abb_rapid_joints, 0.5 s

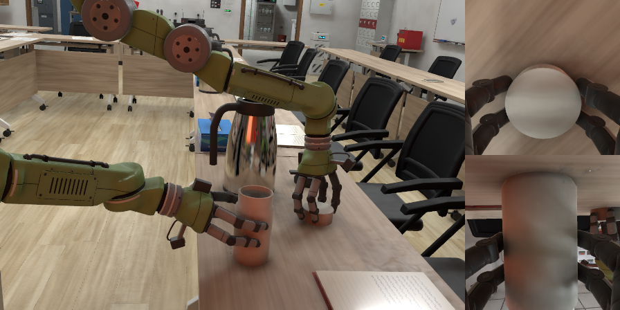R joints -39 -44 44 73 88 37 173, 479 -48 72, 95 9 -31, -9 100 0, 60, tips 18 -40 146, 18 37 146, -18 35 146, -18 -41 146. L joints -4 37 22 18 30 -85 71, 660 131 22, 10 -10 -99, -73 -69 0, 60, tips 18 39 147, 18 -37 147, -18 -37 147, -18 39 147. Torso joints 724. Camera 348 -846 465, 10 95 -31, 99 -8 7
T_ROB_R: MoveAbsJ [-38.6,-43.7,44.3,72.9,87.9,36.8,173.2], vmax, fine, tool0;
T_ROB_R: g_MoveTo 60.0;
T_ROB_R: Set_thumb [18.4,-39.5,146.2];
T_ROB_R: Set_index [18.4,36.5,146.5];
T_ROB_R: Set_middle [-18.4,35.5,146.2];
T_ROB_R: Set_ring [-18.4,-40.7,146.2];
T_ROB_L: MoveAbsJ [-4.2,37.1,22.3,18.4,30.4,-85.1,70.7], vmax, fine, tool0;
T_ROB_L: g_MoveTo 60.3;
T_ROB_L: Set_thumb [18.2,38.8,146.8];
T_ROB_L: Set_index [18.4,-37.5,146.6];
T_ROB_L: Set_middle [-18.4,-37.1,146.7];
T_ROB_L: Set_ring [-18.4,38.5,146.6];
Set_torso [724.4];

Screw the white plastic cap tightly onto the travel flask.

T_ROB_R: MoveAbsJ [-38.6,-43.7,44.2,73.0,87.9,36.7,173.4], vmax, fine, tool0;
T_ROB_R: g_MoveTo 45.1;
T_ROB_R: Set_thumb [18.4,-8.8,137.7];
T_ROB_R: Set_index [18.4,-6.8,129.9];
T_ROB_R: Set_middle [-18.4,-7.0,129.6];
T_ROB_R: Set_ring [-18.4,3.0,131.5];
T_ROB_L: g_MoveTo 40.2;
T_ROB_L: Set_thumb [18.3,6.9,136.7];
T_ROB_L: Set_index [18.4,8.2,129.4];
T_ROB_L: Set_middle [-18.4,8.9,128.5];
T_ROB_L: Set_ring [-18.4,-6.1,130.3];
